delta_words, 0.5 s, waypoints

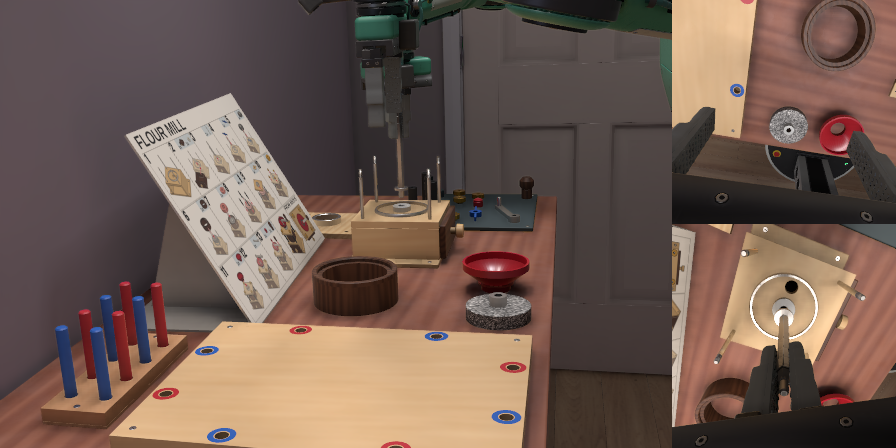R 94 239 1462, 1 100 0, 96 -1 27, 9. L 56 155 1118, 0 100 0, 24 0 97, 110. Base. Camera 1253, -1 26 96, 100 6 0

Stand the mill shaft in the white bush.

R down 6 tipaway 0 close 9 L away 1 tipaway 0 B501500500
